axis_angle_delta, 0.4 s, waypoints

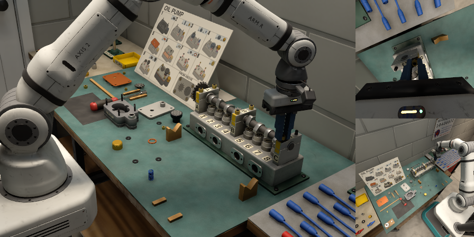R 611 -237 153, 0 0 -100, -96 28 0, 12. Base. Camera -135 -857 709, 50 72 -48, 83 -56 1

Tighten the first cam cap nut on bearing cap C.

position: 0.0 0.0 0.0; rotation: 0.00 0.00 -1.00 55.5; gripper: 0.6
base: 0.1 0.0 0.0
